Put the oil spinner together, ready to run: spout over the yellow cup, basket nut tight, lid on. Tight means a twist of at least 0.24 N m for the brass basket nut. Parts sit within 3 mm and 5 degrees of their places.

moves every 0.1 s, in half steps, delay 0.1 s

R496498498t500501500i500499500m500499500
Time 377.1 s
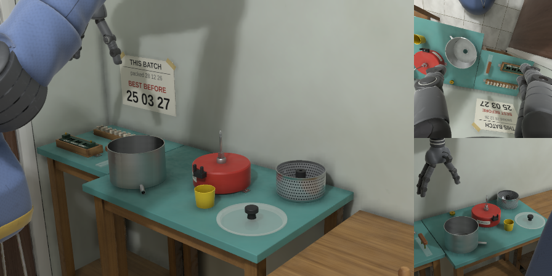C519 R415575676500600501417500555152t500408677i515590678m485590678e474468585

R506504492t500509500i500491500m500491500
R520514481500498500500t500512500i500488500m500488500
R539530466500494500500t500511499i500489499m500489499
R558544450500492500500t500508499i500490499m500490499
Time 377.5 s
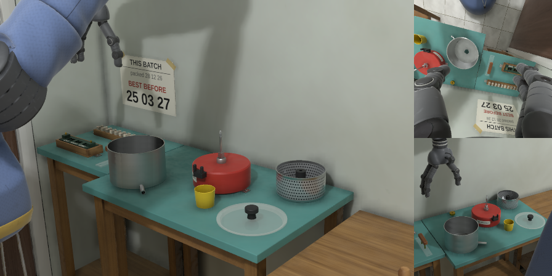C519 R418577674500600501416500554139t500419677i515580679m485580679e477469584

R569554440500492500500t500506500i500489500m500489500e570524456
R574558436500492500500t500506500i500488500m500488500e570524452
R574556436498490499500t500506500i500488500m500488500e570526452
R574556436498490499500t500507500i500488500m500488500e571532450
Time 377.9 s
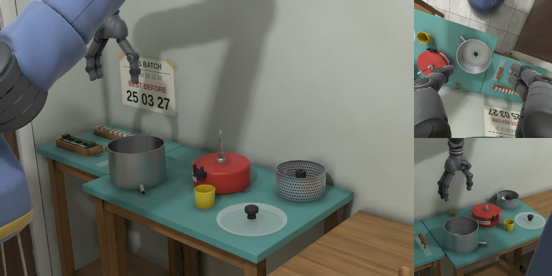C519 R433589662500600501413499549117t500427677i515566678m485566678e491474575

R575556438500492500500t500508500i500488500m500488500e567534448
R575558437500492500500t500509500i500495500m500495500e565534445
R576558435498490499500t500509500i500495500m500495500
R574558434499490497500t500509500i500497500m500497500
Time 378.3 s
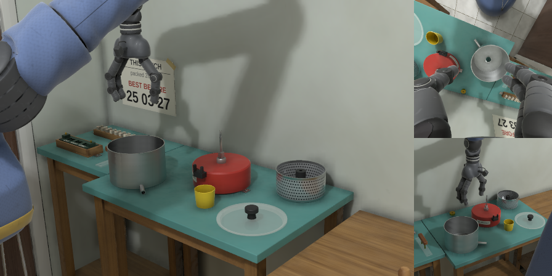C519 R449601649499600501410499543096t500437677i515555678m485555678e505480563

R574556436501492498500t500505500i500499500m500499500e558536441
R573556438500492500500t500503500i500494500m500494500e555536438
R575556437498490499500i500499500m500499500e552540439
R575558437498490499500t500504500e550542438
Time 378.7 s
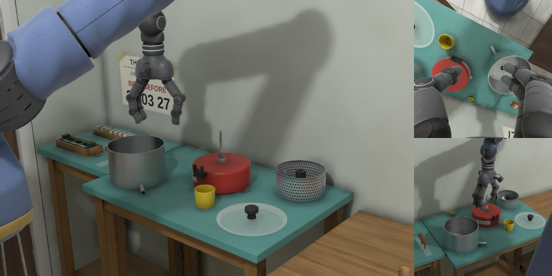C519 R465614635499600501407499537085t500443677i515551678m485551678e517487550

R575556437499492497500t500506500i500497500m500497500e549542435
R574556436501492498500t500512499i500491499m500491499e552554430
R571558437500492500500t500501500i500501500m500501500e557576428
R571564437498490499500e555580429
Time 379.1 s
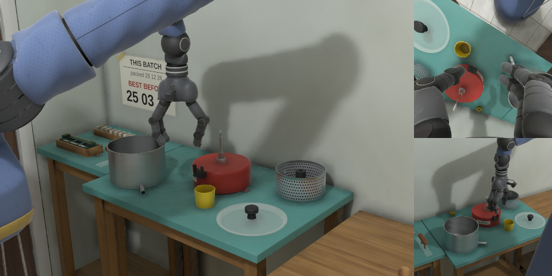C519 R481626622499600501405499531072t500452676i515546678m485546678e528496536

R563572444499490497500e542572445
R551578456499492497500e530558461
R533572469499494497500t500499500e525556476
R516556486501494498500e522564486
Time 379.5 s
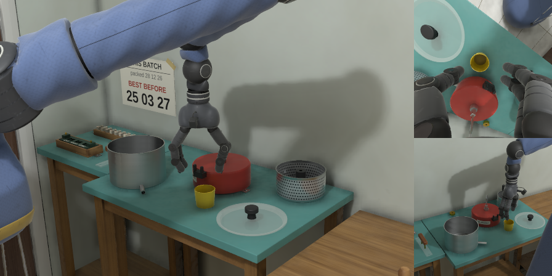C519 R494642612500600500403500524081t500448677i515551678m485551678e537510524

R504532495e518552491
R499512497e509528495
hold
hold
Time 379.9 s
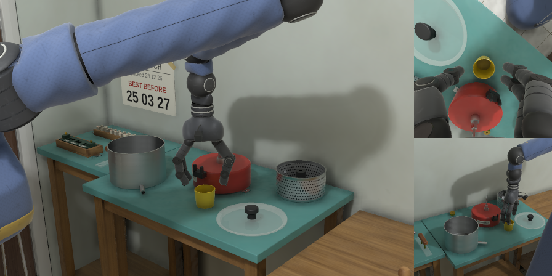C519 R496649610500600500403500522081t500447677i515551678m485551678e540519522

hold
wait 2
R496494500
hold
hold
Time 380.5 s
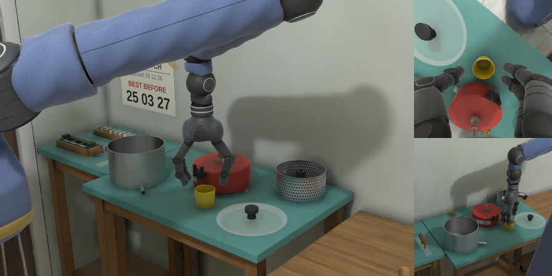C519 R496648610500600500403500522081t500447677i515551678m485551678e540519522

hold
R499510502t500505500i500495500m500495500
R500524504t500503500i500498500m500498500
R500536504t500503500i500497500m500497500
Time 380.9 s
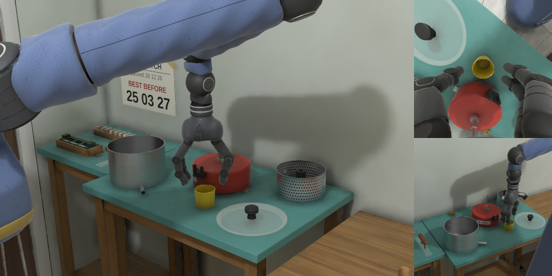C519 R496649611500600500403500522080t500448677i515551678m485551678e540520523

R500542504t500502500i500498500m500498500
R499536502500500500500t500505500i500496500m500496500
R497526501t500502500i500499500m500499500
R496510498t500499500i500499500m500499500
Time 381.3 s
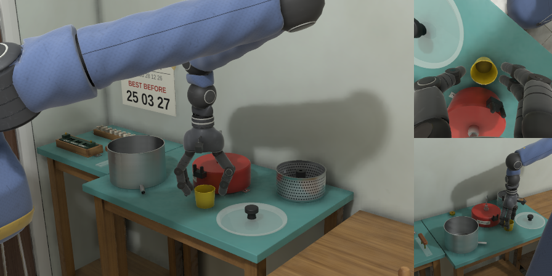C519 R496657612500600500403500522072t500452677i515547678m485547678e541525526

R496502498t500498500
Rt500499500
Rt500505500i500496500m500496500
Ri500495500m500495500
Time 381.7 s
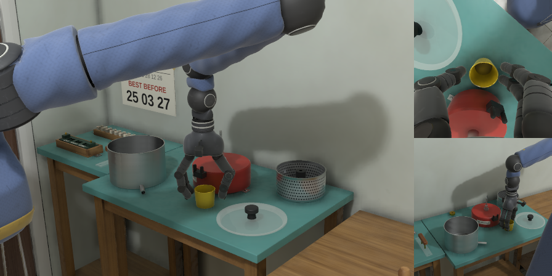C519 R496659612500600500403500522072t500452677i515546678m485546678e541526526

Rt500505500i500495500m500495500
Rt500505500i500495500m500495500
Rt500505500i500495500m500495500
Rt500505500i500495500m500495500
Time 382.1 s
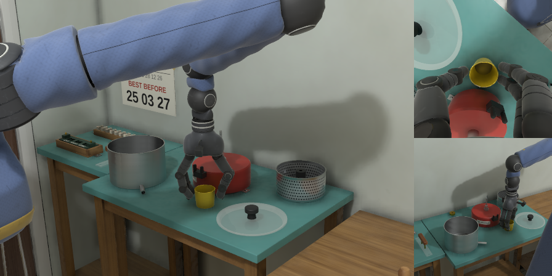C519 R496659612500600500403500522061t500458677i515541678m485541678e541526526

Rt500505500i500495500m500495500
Rt500505500i500495500m500495500
Rt500506500i500495500m500495500
Rt500501500i500499500m500499500
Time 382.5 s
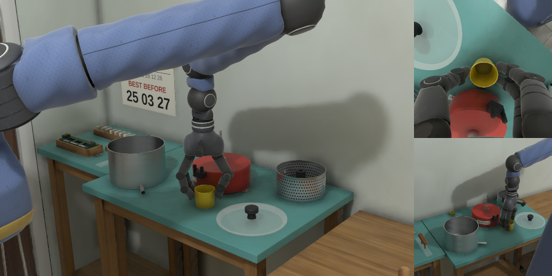C519 R496659612500600500403500522049t500464677i515535678m485536678e541526526

Rt500504499i500498499m500497499
Rt500507498i500495499m500495499
Rt500509497i500494498m500493498
Ri500494499
Rt500508498i500493499
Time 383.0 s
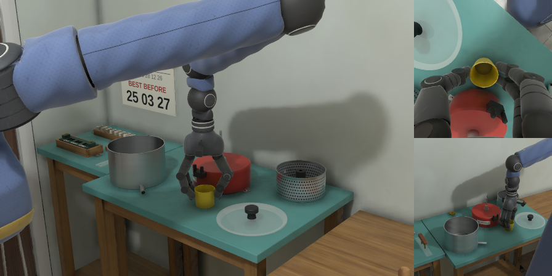C519 R496659612500600500403500522047t500465676i515535678m485535678e541526526

Rm500493499
hold
R497496501
R494490504
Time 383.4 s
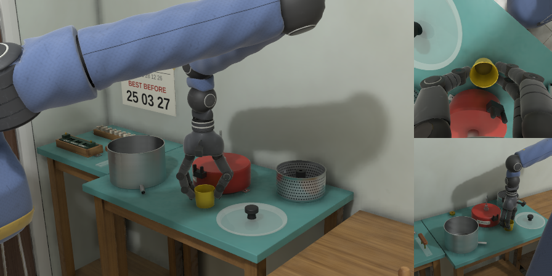C519 R496659612500600500403500522047t500465676i515534678m485535678e541526526

R488484510e495490511
R480486519
R473492529
R469498532
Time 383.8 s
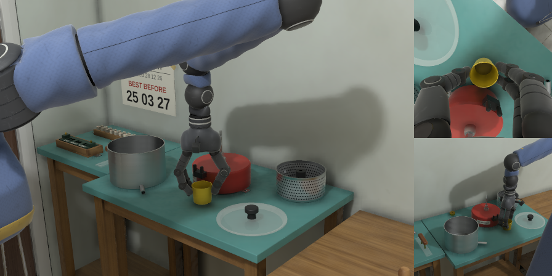C519 R493657615500600500403500522047t500465676i515534678m485535678e540524529

R473500529
R480504519
R486508511
R492508503
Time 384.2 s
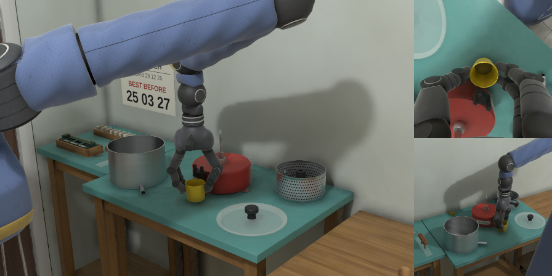C519 R489658620500600500403500523047t500465676i515534678m485535678e538524537

R496502500
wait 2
Rt500504499i500497499m500496499
Rt500500499i500499500m500499500
Rt500499500i500502500m500502500
Rt500498500i500503500m500503500
Rt500497500i500504500m500504500
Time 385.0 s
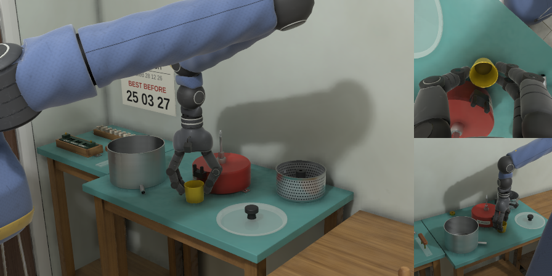C519 R489659620500600500403500522050t500463676i515535678m485536678e538525538

Rt500492500i500508500m500508500
Rt500491500i500508500m500508500
hold
hold
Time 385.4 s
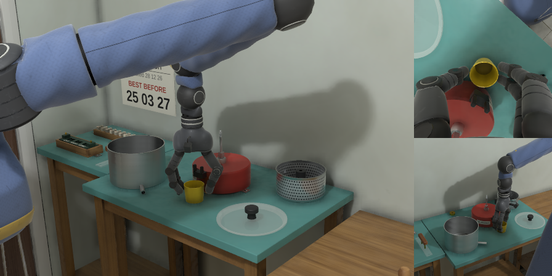C519 R489659620500600500403500522064t500457676i515542678m485543678e538525538

Rm500501500
R498486499i500501500
R498468499e497482492
R497442501t500492500i500509500m500508500e495466487
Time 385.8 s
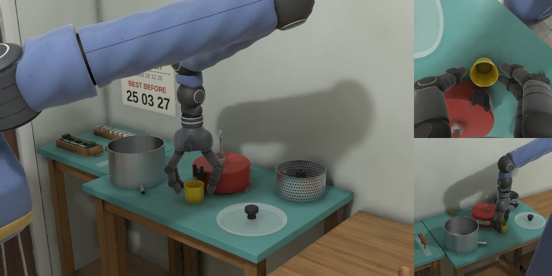C519 R489658620500600500403500523069t500453676i515545678m485545678e538525537

R497416501t500483500i500517500m500517500e493454479
R489402508500498500500t500476500i500523500m500523500
R475400524500496500500t500477501i500523500m500523500
R455418542t500473500i500527500m500527500
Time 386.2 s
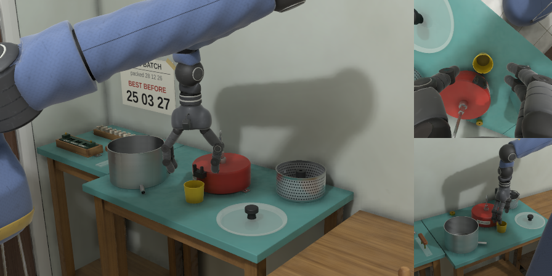C519 R488641621500600501402500522108t500434677i515564679m485564679e536516534

R435444560498496499500t500482501i500522499m500522499e466464570
R424470570t500488500i500514499m500514499e458472591
R418480576500496500500e457482593
R419484574t500495499e457492588
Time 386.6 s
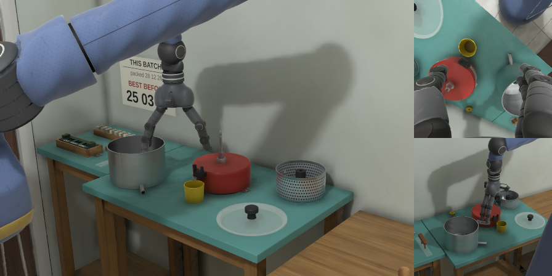C519 R474631634500600500402500519152t500411677i515590678m485590678e529507546

R420484572500496500500t500498499e455494587
R418486573e451496587
R418488576502496501500e448498584
R419492574502496501500e449504582
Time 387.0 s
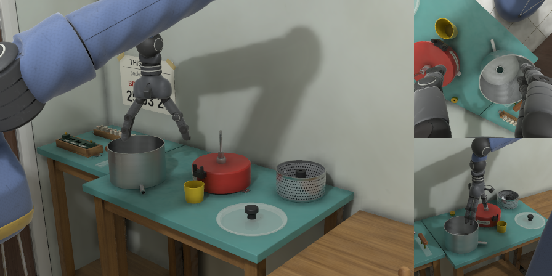C519 R458628649500600499401500517152t500408677i515591678m485590678e519504566

R425500568e449508577
R438510554502498501500
R457518537502498501500
R480516519502498501500
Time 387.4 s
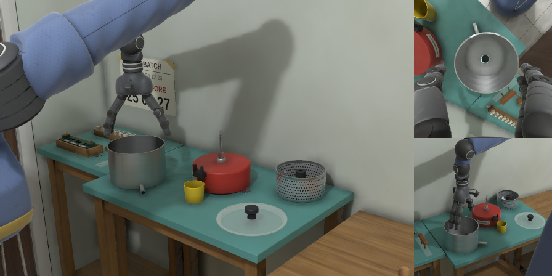C519 R444629663500600499401500515152t500408676i515591678m485590678e508505582

hold
hold
hold
R496498498
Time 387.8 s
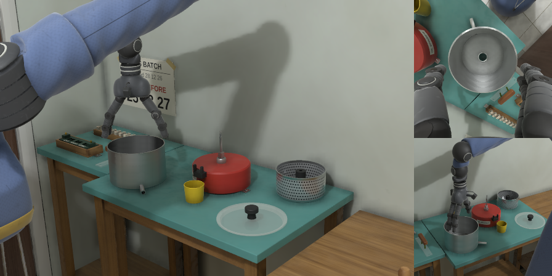C519 R443631664500600500401500514152t500408676i515591678m485590678e506507585

hold
hold
R496498498
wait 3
Rt500498499i500502499m500502499
R498498499t500491495i500509496m500509496
Rt500481488i500519489m500519489
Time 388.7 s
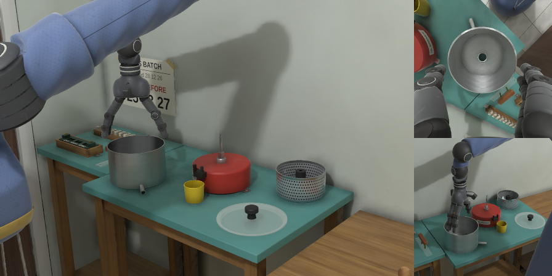C519 R443631664500600500401500514152t500408676i515591678m485591678e506507585

Rt500476483i500523485m500523485
Rt500481485i500520486m500520486
Ri500512491
Rt500496496
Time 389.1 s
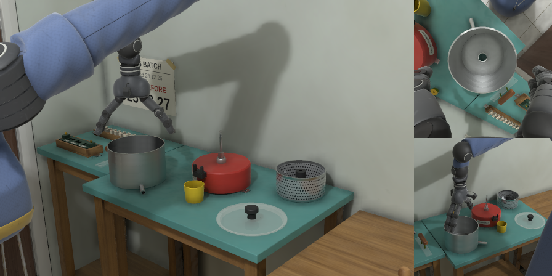C519 R443631664500600500401500514152t500385661i515613664m485613664e506507585

hold
hold
R498510499t500507506i500494503m500494503
R499526497
R499542497t500507506i500494503
